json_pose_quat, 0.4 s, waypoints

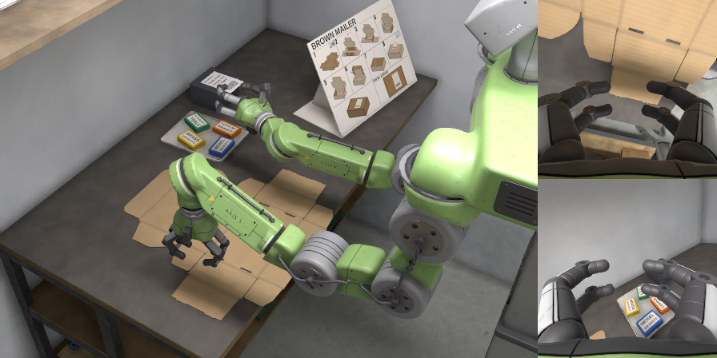R 745 -223 246, 90 -44 2, -41 -87 -28, 41, tips 18 -30 133, 18 27 130, -18 27 130, -18 -27 130. L 572 194 101, 5 -3 -100, -97 -22 -4, 44, tips 18 31 133, 18 -28 130, -18 -28 130, -18 28 130. Base. Camera -61 969 1202, 38 -65 -66, -86 -50 0
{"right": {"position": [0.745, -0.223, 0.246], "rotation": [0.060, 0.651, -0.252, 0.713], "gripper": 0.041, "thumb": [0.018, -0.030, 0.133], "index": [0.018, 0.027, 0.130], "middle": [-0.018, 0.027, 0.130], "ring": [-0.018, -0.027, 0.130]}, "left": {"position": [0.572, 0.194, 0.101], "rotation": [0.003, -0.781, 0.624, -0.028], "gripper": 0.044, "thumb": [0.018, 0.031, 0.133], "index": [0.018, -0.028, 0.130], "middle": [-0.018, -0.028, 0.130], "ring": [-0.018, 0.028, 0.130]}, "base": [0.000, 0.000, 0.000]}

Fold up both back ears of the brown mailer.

{"right": {"position": [0.812, -0.201, 0.302], "rotation": [0.084, 0.665, 0.059, 0.740], "gripper": 0.045, "thumb": [0.018, -0.031, 0.131], "index": [0.018, 0.030, 0.130], "middle": [-0.018, 0.030, 0.130], "ring": [-0.018, -0.031, 0.130]}, "left": {"position": [0.595, 0.188, 0.118], "rotation": [0.015, -0.667, 0.744, -0.039], "gripper": 0.046, "thumb": [0.018, 0.031, 0.130], "index": [0.018, -0.031, 0.130], "middle": [-0.018, -0.031, 0.130], "ring": [-0.018, 0.031, 0.130]}}
